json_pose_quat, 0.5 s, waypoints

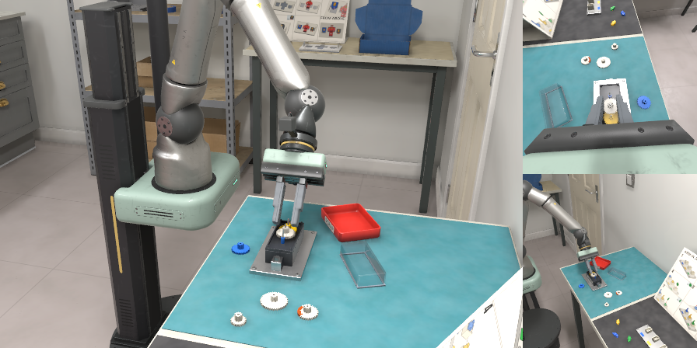R 380 -354 874, -1 -68 -73, -100 1 0, 22. Camera 551 -1194 1340, -23 89 -41, 97 25 0
{"arm": {"position": [0.380, -0.354, 0.874], "rotation": [0.260, 0.654, -0.662, 0.259], "gripper": 0.022}}

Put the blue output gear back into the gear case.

{"arm": {"position": [0.316, -0.363, 0.877], "rotation": [0.229, 0.712, -0.609, 0.264], "gripper": 0.037}}
